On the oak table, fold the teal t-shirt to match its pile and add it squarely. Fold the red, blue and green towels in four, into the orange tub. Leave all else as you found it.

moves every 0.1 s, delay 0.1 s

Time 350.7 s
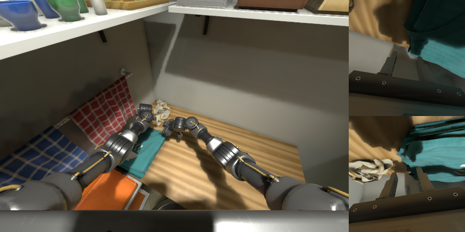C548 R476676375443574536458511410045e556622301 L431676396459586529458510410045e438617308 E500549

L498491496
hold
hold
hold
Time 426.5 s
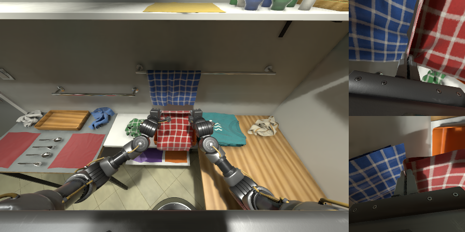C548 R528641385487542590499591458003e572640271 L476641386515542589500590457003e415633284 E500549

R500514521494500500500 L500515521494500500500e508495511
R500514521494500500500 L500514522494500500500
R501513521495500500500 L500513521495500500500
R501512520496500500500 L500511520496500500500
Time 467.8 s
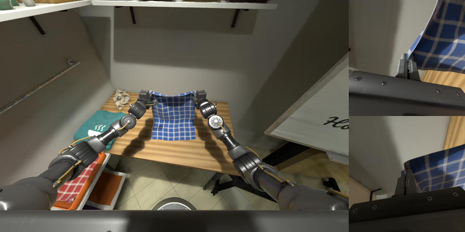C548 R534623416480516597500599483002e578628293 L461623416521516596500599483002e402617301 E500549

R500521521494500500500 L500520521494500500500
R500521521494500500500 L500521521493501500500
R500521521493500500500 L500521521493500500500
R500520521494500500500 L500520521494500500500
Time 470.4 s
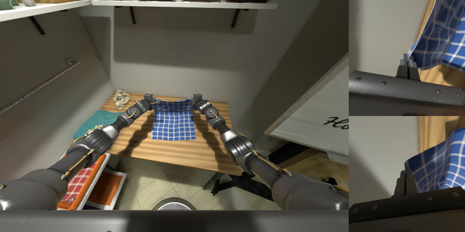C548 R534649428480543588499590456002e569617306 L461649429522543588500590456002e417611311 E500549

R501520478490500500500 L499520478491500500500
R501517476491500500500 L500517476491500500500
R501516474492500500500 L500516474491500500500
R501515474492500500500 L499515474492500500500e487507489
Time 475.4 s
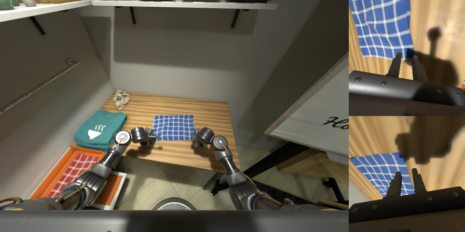C548 R534686359486591540495540408025e570642268 L461686364521588543468548418025e412636278 E500549

R497497511498505497500 L502497519505516508500
R497497512499504497497 L503497520505516508497e496485524
R496498513499504497500 L503497522505516508500
R497498513498504497500 L502497523505516508500
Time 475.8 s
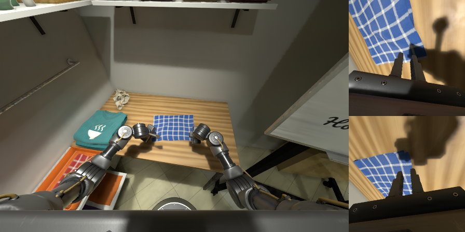C548 R532685363493592538490538408018e569639274 L463685371521587545445548432018e410631286 E500549

R497498513498504498500 L503498522504516507500
R497498512498504498496 L503497521504516507496
R497497512499504497500 L503497521505517508500
R497497510499504497500 L502497519505516508500
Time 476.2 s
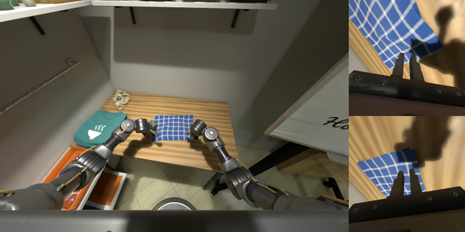C548 R531684368498593536486536408014e567636281 L464684380522586545427545449014e410625295 E500549

R497497509498505497500 L502497518505516508500
R497497509498505497496 L502497517505516508496
R497497508498504497500 L503497516505516508500
R497498508498504497500 L503497516505516508500
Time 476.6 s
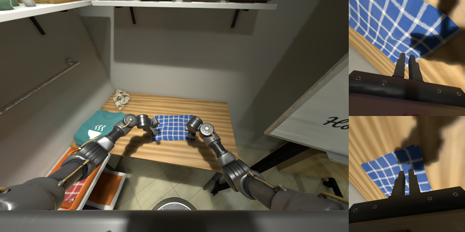C548 R530683373504594534482534408010e565633287 L465683387523586546413539471010e412619302 E500549

R497498508498504498500 L503497516505516508500
R497498508499504498500 L503497516505517508500
R497497508499504497500 L503497516505517508500
R497498507498504497503 L502497515505516508497
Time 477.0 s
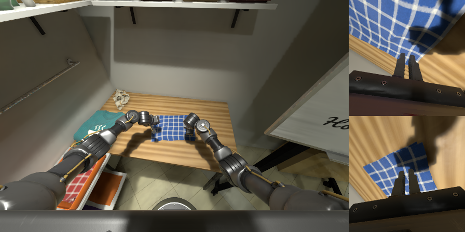C548 R529683376509595531478532408010e562630292 L466682394524585547405530494010e414614308 E500549

R497498507498504497503 L502498515505516508500
R497498507498504498496 L502498515505516507500
R496497507499504498500 L503497515505516508500
R497498506498505497493 L502498514505516508495
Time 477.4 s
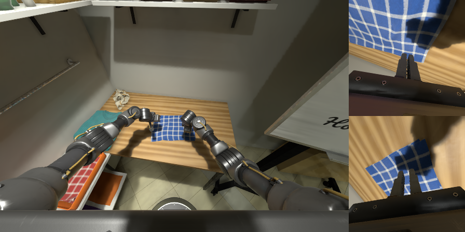C548 R527682379515595528474531409007e559626297 L467681400526584547404519519004e418608314 E500549

R497498506498505497500 L503498514505516508500
R497498506498504497500 L502498514504515508500
R498498505499503498500 L502498512503512506500
R499499503 L501498508503509504500
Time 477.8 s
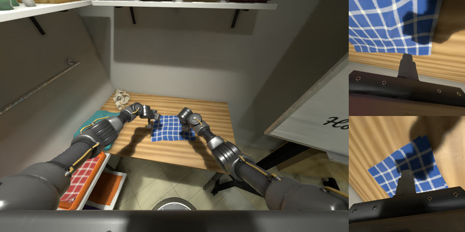C548 R526681381520595524469530410000e555621302 L468681406527584547409507541000e425602319 E500549

R500499501500501499500 L501499503502505503500
hold
L500500500500500500500
L500500500
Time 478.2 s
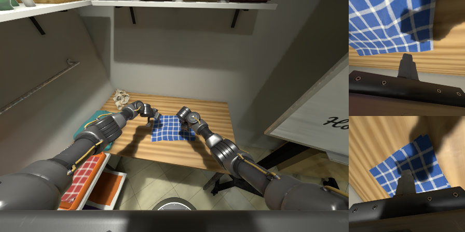C548 R526681382522595524468530410000e554620304 L468680408527584547412501548000e428599321 E500549

hold
R500503500e499504499 L501502500
R500509500e499510499 L500509499e499508501
R499517499e499517499 L500517499e500515501
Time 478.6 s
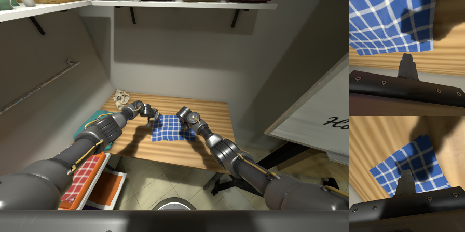C548 R526681382522595524468530410000e554620303 L468680408528584547412502548000e429599321 E500549

R500523500e499520500 L499524500e503520501
R500526500e499522500 L500525501e505522501
R500522500e500522500 L500522500e501522500
R500515500e501520500 L501514500e495519500
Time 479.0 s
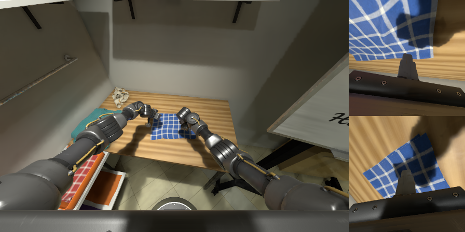C548 R526682382522595523468530410000e553620303 L468682408528584547412502548000e430599321 E500549

hold
hold
hold
R500500499 L500501499
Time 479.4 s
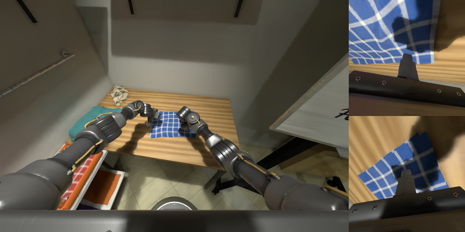C548 R526681382522595524468530410000e554620303 L469680408528584547412502548000e429599321 E500549

hold
hold
R500502500 L500502500
R500505500 L500505500
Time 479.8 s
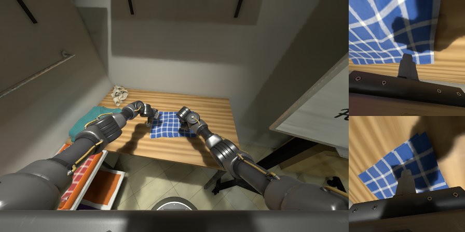C548 R526681382522595524468530410000e553620303 L468680408528584547412502548000e429599321 E500549

R500508500 L500508500
R499511500 L499511500
R499512500 L500516498499500500500
R499512500499500500500 L500514499
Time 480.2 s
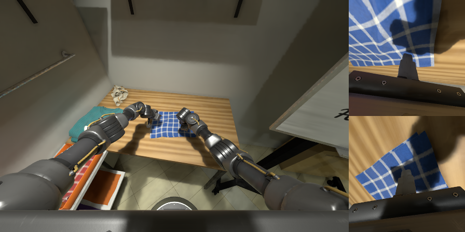C548 R525684382522595524468530410000e553620304 L468683408528584547412502548000e432599321 E500549

R500509500e496498502 L499509501501500501500e532494501
R500507500e497497502 L498505502e525496499
R499503501 L498502501500500501500e516498498
Le503502498
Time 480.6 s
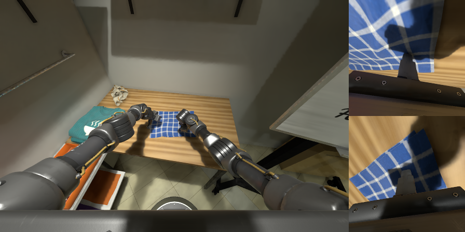C548 R525687383522595523468529410000e551618304 L468687408527584547412501548000e444597322 E500549

hold
R500502500
hold
L501507495499499499500e492503500
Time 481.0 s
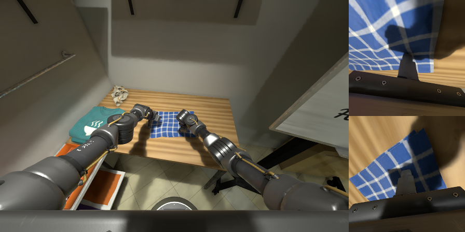C548 R525688383522595523468529410000e551618305 L468688409527584547412502548000e445597322 E500549

R501502500500498500500 L503512488498497499500e474509498
R502502501500496500500 L500507488498496499500e457515493
R503502502500493500500 L495504484498495499500
R504502503500490500500 L492503482498492498500
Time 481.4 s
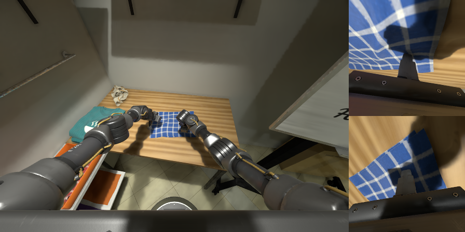C548 R525688383521595524471529409000e552619305 L469687407527584548411503545000e435599322 E500549

R505502503499489500500 L493502478497490497500
R504502502499489500500 L495502476497490497500
R504502502500489500500 L496502476498490497500
R503502502500488500500 L497502477498490497500
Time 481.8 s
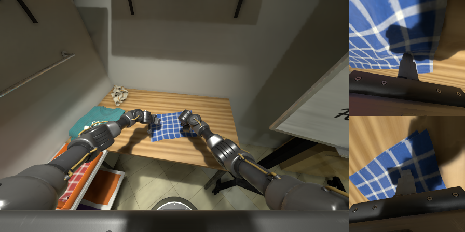C548 R527687384517595526483529406000e555620304 L466687399524584549406507534000e418607315 E500549

R503502502500488500500 L497502478498490497500
R502502502500489500500 L497502478498490497500
R502502503500489500500 L497501477498489497500
R502502503499489499500 L498502477498489497500
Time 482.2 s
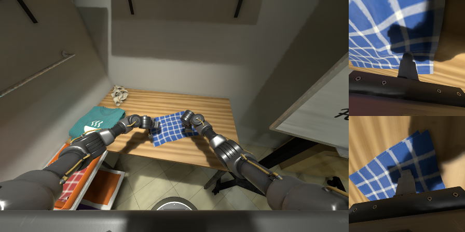C548 R527688384513595529499529404000e558621303 L465687390520584551403512520000e410612308 E500549

R501502503499488499500 L499502478498489497500
R500502502500488500500 L499502478499490497500
R500502503500489500500 L499502478499490497500
R499502503500489500500 L500501477499490497500
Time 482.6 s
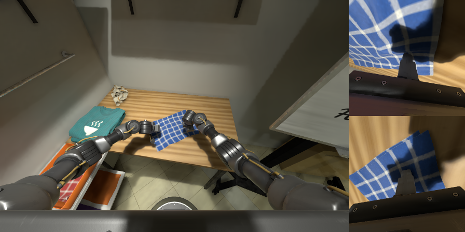C548 R527688385509595530514529405000e560620304 L465687381517584552402517505000e406618302 E500549

R499502503500488500500 L501502478498489497500e495510486
R498502503500488500500 L501502479498489497500
R497502503500488500500 L501502479499489498500
R496502503500489500500 L501502478499490498500
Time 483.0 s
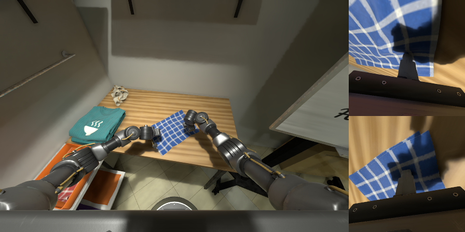C548 R527688386504595531529529409000e562619305 L466687372513584553403521491000e403622296 E500549

R496502502500489500500 L502502478499490497500
R495502502500489500500 L502502479499489497500
R495502502500488500500 L503502479499489497500
R494502502500488500500 L504502479499490497500
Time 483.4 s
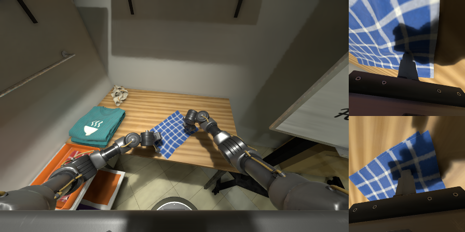C548 R525687387499595532543529414000e562618307 L467687364509584554406525477000e402626290 E500549

R493502502500488500500 L504502479499490497500
R493502502500489500500 L504502480499489497500e501506490
R492502501500488500500 L505502480499489497500
R492502501500488500500 L505502480499490497500
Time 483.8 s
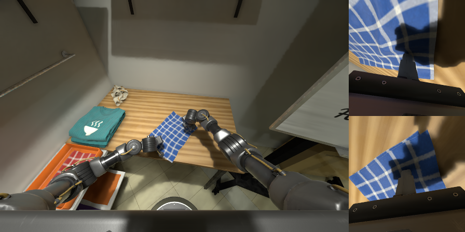C548 R523688388494595531556529422000e562616309 L469687355505584554412529463000e403629284 E500549

R491502501500488500500 L506502480499490497500
R491502500500489500500 L506502481500489497500
R490502499500489500500 L507502481500489497500
R490502499500488500500 L506502482500490497500
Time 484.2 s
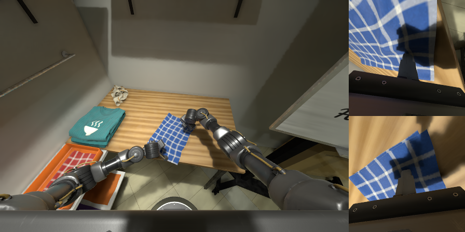C548 R520688388490595530568529432000e561613311 L472687347502584554420534451000e403631282 E500549

R490502499500488500500 L507502482499490497500
R490502499500488500500 L507502483499489497500
R489502498499489500500 L508502483499489497500
R489502498499489500500 L508502483500490498500
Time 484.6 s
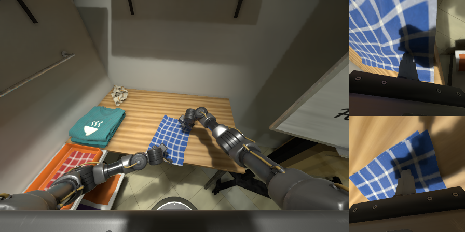C548 R516688388485595528577529444000e560611312 L475687340498584554429537440000e404631283 E500549

R490502498500490500500 L506502486500491498500
R493502499500493500500 L504502491500493498500
R495502499500496500500 L502502495
L501502498
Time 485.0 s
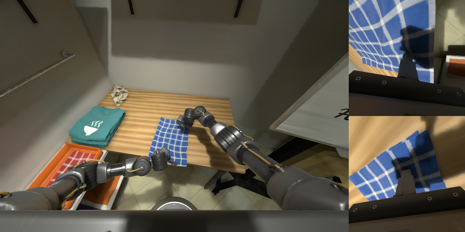C548 R513688387482595526584529454000e557609314 L478687334494584554439540432000e407630286 E500549

hold
hold
R500495500 L499495500
R500488500500500500510 L499488500499500500510
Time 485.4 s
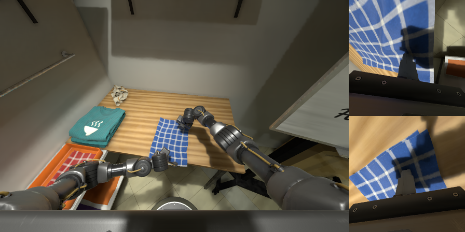C548 R512687387481595526585529455000e557608314 L479687334494584554439540432000e407630286 E500549

R500480500501502501506 L499479502500499499506
R499477498503504503509 L499476502502499498507
R499480492505509505500 L497480504503498495500
R500486485507512507513 L494486506504498492512
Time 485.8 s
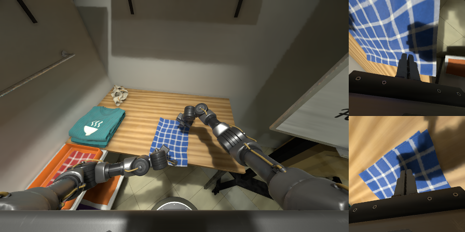C548 R512680386480594529582532453002e561610313 L479679334496583555441542431007e406630286 E500549

R499491478508514508500 L490490509505497491500
R499493473508515508506e522537459 L488492510506498491506
R499494471508515508500 L488494510506498491500
R499495472508515508506 L489495510505497491506
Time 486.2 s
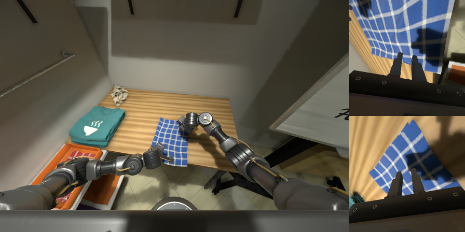C548 R512676377478588543568545442021e570623300 L475675337504579561449554433021e398625288 E500549

R499496474508515509500 L491496509505497491500e482479514
R499497476508515509506 L491497509505498491506e484477516
R499497477509515508500 L491497509505498491500
R498497477509515508506 L491497508505497490506
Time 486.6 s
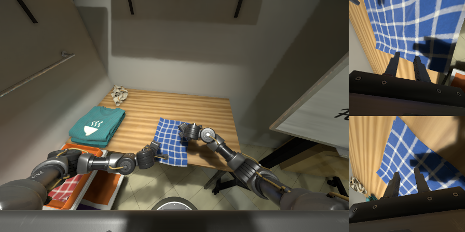C548 R511674367479580557549559436033e579632286 L471674341511574566459564435033e391617294 E500549

R498497477508515509500 L491497508505497490500
R499497477508515509506 L490497509506498491506
R499499478508515508500 L490499509506498491500
R500500478509515508506 L491500508505498491506e493498496
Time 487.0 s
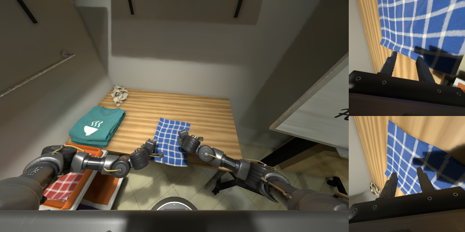C548 R510673358483570569528571435045e588632284 L467673344518567572470574439045e387612295 E500549

R500501478509515508500 L491501508505497491500
R500501478508515508506 L491501509505497491506
R498502479508515508500e462512495 L491503508505497491500
R498502479508514507503e459531461 L491503508505498491503
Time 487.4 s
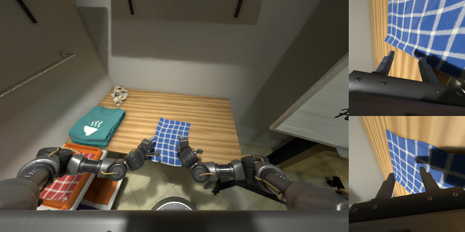C548 R510673349490560579507580440057e584628290 L464673348523559577482580443057e384612293 E500549

R500503482507512505500e467533449 L493503506505498493500
R502503487505510503500e476524458 L495502504503499495500
R502501494503506502500e485511478
L499501502501500499500
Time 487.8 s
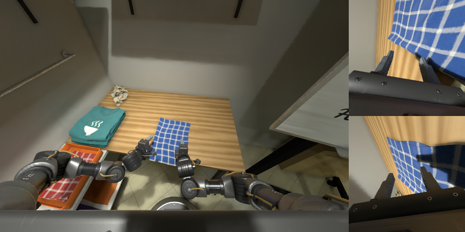C548 R510674343498553585493584447060e572638277 L461674350527553580491584447060e383613291 E500549

R500500501501501500500
hold
hold
B496500500
